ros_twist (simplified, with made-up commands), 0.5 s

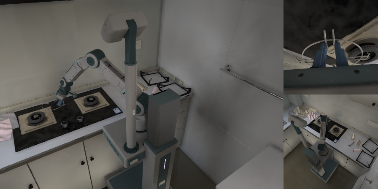R 616 367 81, 28 31 -91, -74 67 0, 17. Base. Camera -724 539 996, 68 -47 -56, -56 -83 2

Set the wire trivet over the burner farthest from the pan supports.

twist: {linear: {x: -0.062, y: 0.202, z: -0.006}, angular: {x: 0.00, y: -0.01, z: -0.09}}
gripper: {position: 0.000}
cmd_vel: {linear: {x: 0.000, y: 0.000}, angular: {z: 0.000}}
